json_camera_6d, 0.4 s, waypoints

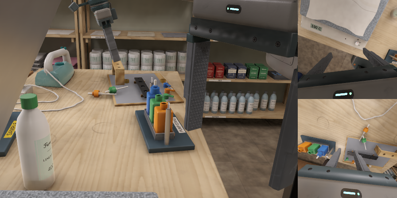R -120 -151 1019, 24 90 37, -23 -32 92, 53. L 96 52 338, -3 93 36, -51 -33 80, 128. Base. Camera 1278, 3 -93 -36
{"right": {"position": [-0.120, -0.151, 1.019], "rotation": [-0.943, 0.307, -0.128, -0.229, -0.319, 0.920], "gripper": 0.053}, "left": {"position": [0.096, 0.052, 0.338], "rotation": [-0.862, 0.159, -0.481, -0.506, -0.327, 0.798], "gripper": 0.128}, "base": [0.000, 0.000, 0.000]}

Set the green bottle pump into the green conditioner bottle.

{"right": {"position": [-0.189, -0.156, 1.092], "rotation": [-0.730, 0.509, -0.456, -0.581, -0.112, 0.806], "gripper": 0.053}, "left": {"position": [0.096, 0.052, 0.338], "rotation": [-0.862, 0.161, -0.481, -0.506, -0.327, 0.798], "gripper": 0.128}, "base": [0.000, 0.000, 0.000]}
